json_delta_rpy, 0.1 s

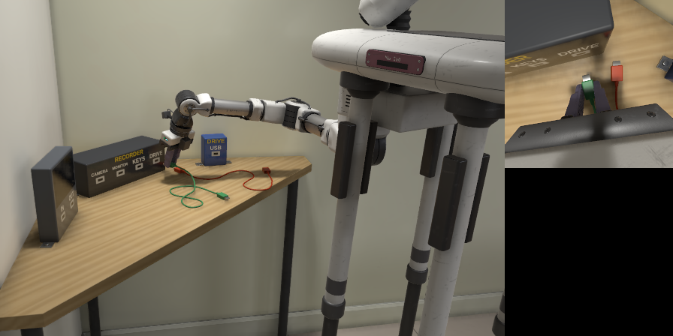R 770 315 55, 32 13 -94, 40 -91 1, 19. Base. Camera -597 885 559, 79 -52 -33, -53 -84 4

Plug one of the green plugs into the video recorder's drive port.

{"arm": {"position": {"x": 5.2, "y": 2.2, "z": -0.6}, "rotation": {"roll": 0.2, "pitch": -0.1, "yaw": 0.0}, "grip": 0.00}}
